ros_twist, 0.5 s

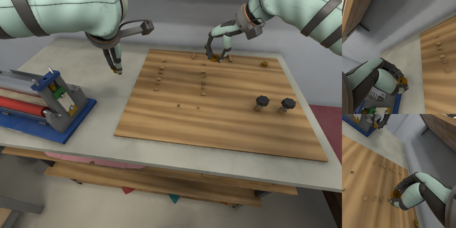R 668 -135 133, 0 0 -100, 66 75 0, 18, tips 13 24 104, 17 55 105, 3 54 104. L 605 149 141, -1 -1 -100, -85 -52 1, 17, tips 13 -24 104, 17 -54 105, 4 -55 105. Base. Head 0 34. Camera 234 0 401, 62 0 -78, 0 -100 0

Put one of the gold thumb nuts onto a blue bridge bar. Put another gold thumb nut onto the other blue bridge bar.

right_twist: {linear: {x: -0.135, y: 0.154, z: 0.123}, angular: {x: 0.01, y: -0.01, z: 1.15}}
right_gripper: {position: 0.003}
right_thumb: {thumb_x: 0.000, thumb_y: 0.000, thumb_z: 0.000}
right_index: {index_x: 0.000, index_y: 0.000, index_z: 0.000}
right_middle: {middle_x: 0.000, middle_y: 0.000, middle_z: 0.000}
left_twist: {linear: {x: 0.105, y: 0.139, z: 0.115}, angular: {x: 0.00, y: 0.00, z: 0.94}}
left_gripper: {position: 0.003}
left_thumb: {thumb_x: 0.000, thumb_y: 0.016, thumb_z: 0.005}
left_index: {index_x: 0.000, index_y: -0.011, index_z: 0.003}
left_middle: {middle_x: 0.000, middle_y: -0.005, middle_z: 0.002}
cmd_vel: {linear: {x: 0.000, y: 0.000}, angular: {z: 0.000}}
head: {pan: 0.00, tilt: 0.00}
